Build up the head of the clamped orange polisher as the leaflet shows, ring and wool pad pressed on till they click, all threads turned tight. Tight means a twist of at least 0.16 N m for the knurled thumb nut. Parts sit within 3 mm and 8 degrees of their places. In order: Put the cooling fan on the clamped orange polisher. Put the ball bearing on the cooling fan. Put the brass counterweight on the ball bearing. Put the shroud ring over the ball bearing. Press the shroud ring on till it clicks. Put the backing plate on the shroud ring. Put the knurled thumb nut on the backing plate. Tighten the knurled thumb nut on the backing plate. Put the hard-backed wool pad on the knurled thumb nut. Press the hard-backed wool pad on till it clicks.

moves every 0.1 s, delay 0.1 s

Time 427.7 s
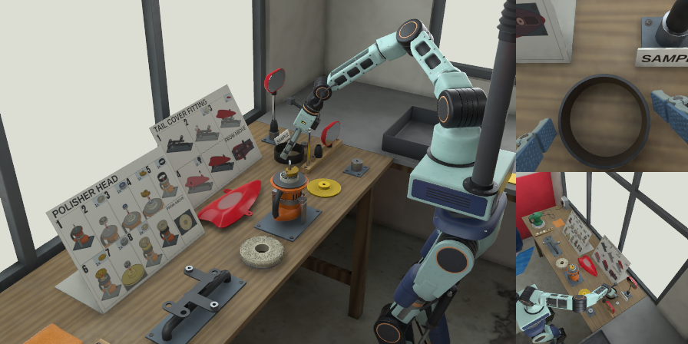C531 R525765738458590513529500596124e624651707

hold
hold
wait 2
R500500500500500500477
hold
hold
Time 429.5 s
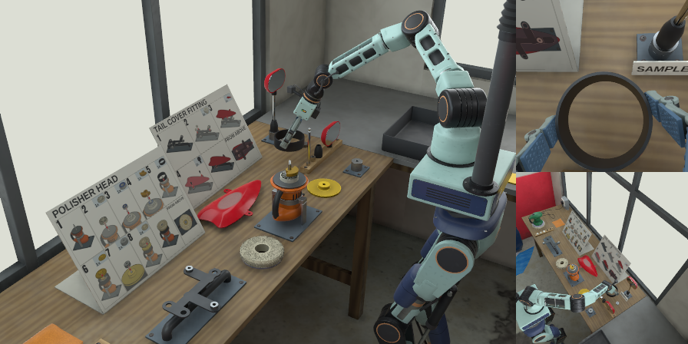C531 R526747738458590513529499596112e629640705

R499445495
R498446488500499500500
R498453477
R497461465
R497473456
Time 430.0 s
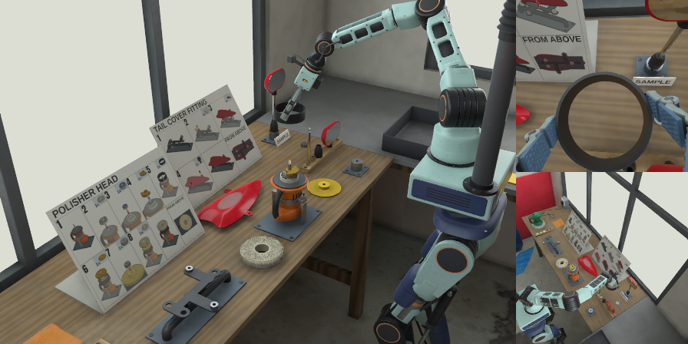C531 R525719731458590513528499596112e634623696

R496482449
R496489446
R495491445499499500500
R496492446
R497492446
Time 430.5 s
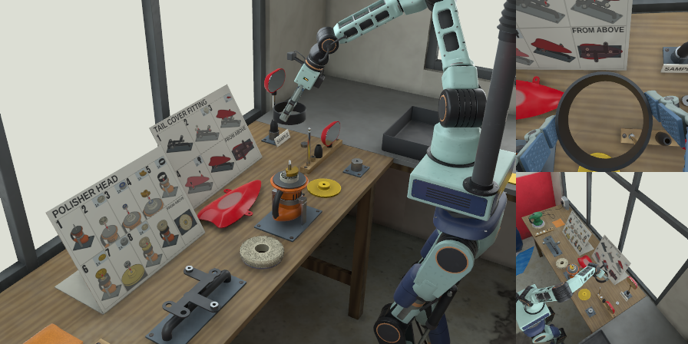C531 R524711702458590513528499596112e631607683

R496492445500499500500
R496492445
R496492445
R497492446499499499500
R497492445
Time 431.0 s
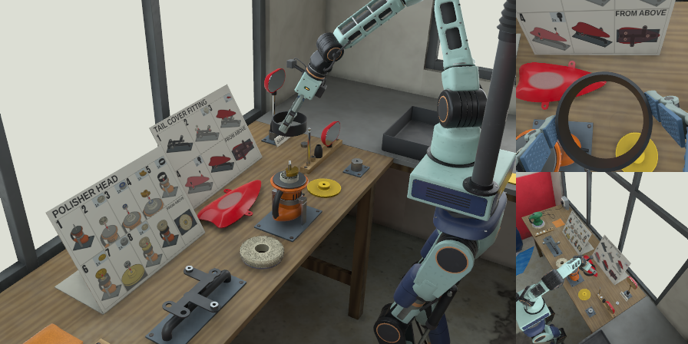C531 R522707673458590513527499596112e625596666

R496492446
R496492446500499500500
R496494447
R497503453
R497515464499499500500
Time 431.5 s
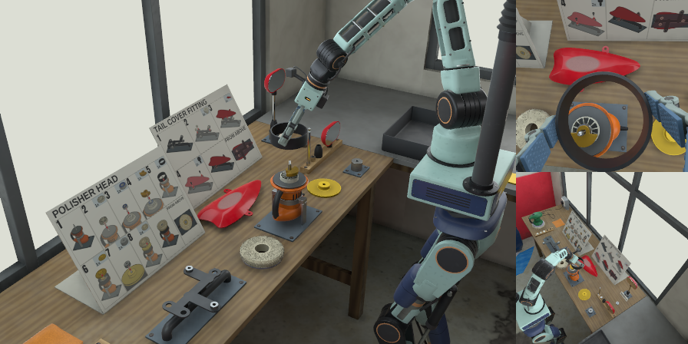C531 R521703646458590513526499596112e621590653

R498524480
R500529493e479508505
R501531499
R500530501
R500526500
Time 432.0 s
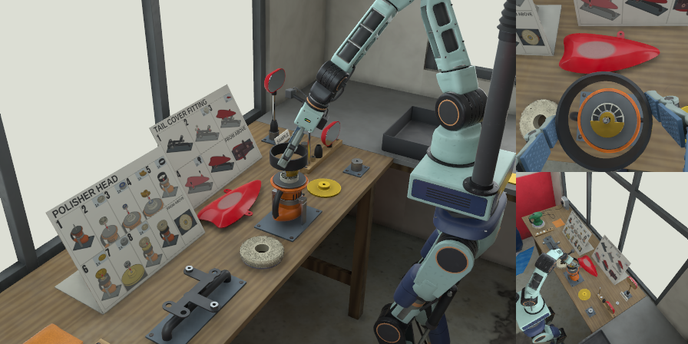C531 R521716636458590512526500597112e610593651

R501521500
R501512500
R500504500
hold
hold
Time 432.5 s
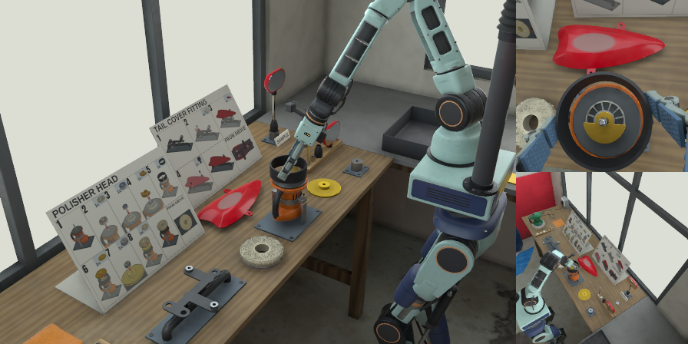C531 R521725636458590512526500597112e603596652

hold
hold
hold
R500499501
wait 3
R501501499
R501503499
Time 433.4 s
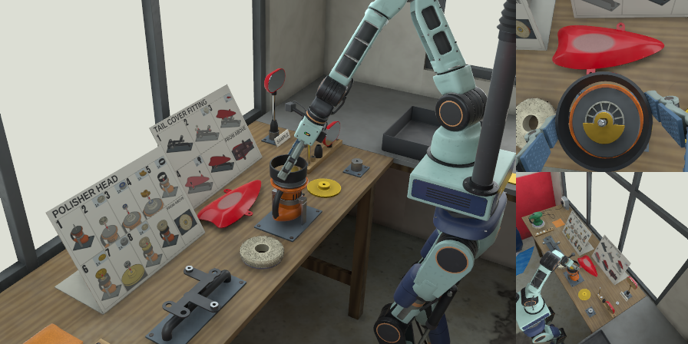C531 R521725636458590512526500597112e603596652

R502505498
R502505498
R502505499
R501505499
R500505499
